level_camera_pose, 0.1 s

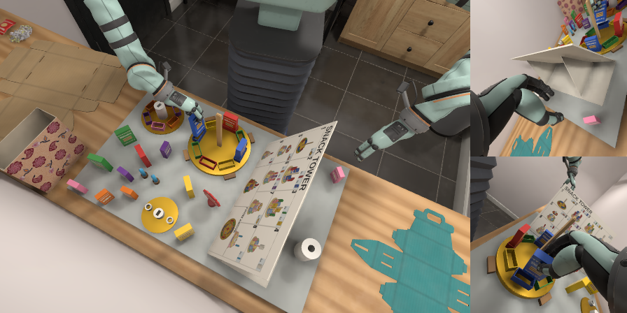R -95 692 468, 25 97 1, 84 -21 -50, 13, tips 13 26 104, 20 51 105, 5 52 105. L 367 584 303, 0 100 1, 83 0 55, 36, tips 13 -15 105, 21 -63 106, 5 -64 106. Base. Camera 825, 4 90 43, 100 -4 0
R476673367525597501584479450013t500500500i500500500m500500500 L592646326500600501583500555036t500500500i500500500m500500500 B500500500

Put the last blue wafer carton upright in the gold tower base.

R476675367525597501585479452000t502513496i499492498m500495499
